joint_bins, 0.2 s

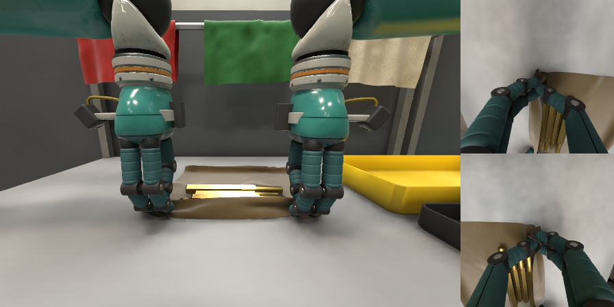R joints 103 58 -73 124 -90 87 89, 398 -100 18, 2 0 -100, -100 0 -2, 0, tips 0 -7 145, 12 5 146, -12 5 146. L joints 102 58 -72 123 -90 87 88, 402 98 20, 2 -1 -100, 100 -1 2, 0, tips 0 6 145, 12 -4 146, -12 -4 147. Torso joints 412. Base. Head 0 13. Camera 193 0 134, 98 0 -22, 0 -100 0

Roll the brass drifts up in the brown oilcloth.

129 129 128 136 122 128 136 48 128 117 130 128 138 129 128 138 130 129 129 128 136 122 128 136 48 128 140 130 128 118 129 128 117 129 128 128 128 128 128 128
